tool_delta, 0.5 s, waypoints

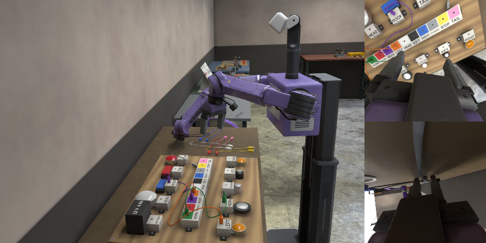R -44 731 2057, -7 59 80, -100 0 -9, 25. L 106 464 1405, -13 98 16, 75 -1 66, 94. Base. Camera 749, -1 29 96, 100 4 0

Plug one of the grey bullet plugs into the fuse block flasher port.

R499500501500498500475 L500501499500500500501 B500500500
